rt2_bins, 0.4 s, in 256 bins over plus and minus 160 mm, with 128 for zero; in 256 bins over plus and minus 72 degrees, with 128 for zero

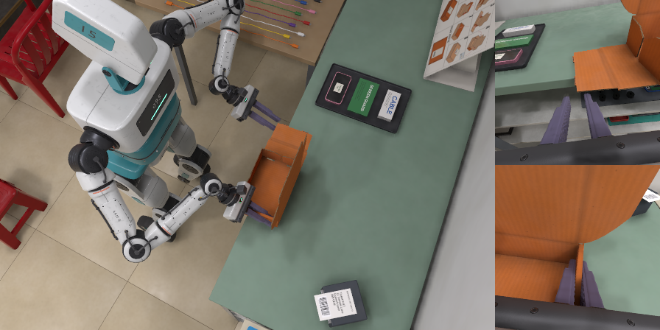R 576 -118 889, 79 3 -62, 4 -100 0, 9. L 430 249 847, 83 4 -55, 4 -100 0, 27. Base. Camera 738 -504 2422, -19 33 -93, 91 42 -4

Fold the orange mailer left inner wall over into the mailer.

0 128 128 128 128 128 128 255 140 131 147 128 130 126 121 128 128 128
